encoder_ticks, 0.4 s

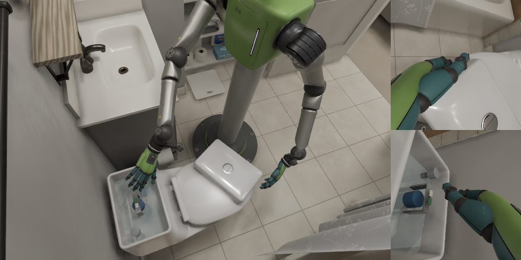R joints 58 -10 -81 36 6 -35 24, 722 103 345, 50 -30 -81, 66 74 13, 23, tips 69 87 86, 31 123 115, 6 127 123, -19 118 118, -43 101 101. L joints -36 9 30 76 102 -35 6, 213 415 144, 67 -63 -39, -35 -73 58, 17, tips 69 -87 86, 30 -116 117, 6 -123 124, -19 -117 118, -43 -99 102. Camera 759 495 1364, -31 -36 -88, -79 61 3
2708,1936,1131,2459,2121,1649,2318,23,69,87,86,31,123,115,6,127,123,-19,118,118,-43,101,101,1635,2146,2389,2914,3207,1649,2113,17,69,-87,86,30,-116,117,6,-123,124,-19,-117,118,-43,-99,102

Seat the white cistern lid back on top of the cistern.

2702,1913,1097,2484,2080,1550,2565,18,66,89,85,30,119,116,6,120,126,-18,112,120,-42,96,104,1635,2146,2389,2914,3207,1649,2113,17,69,-87,86,30,-116,117,5,-123,124,-19,-117,118,-43,-99,102
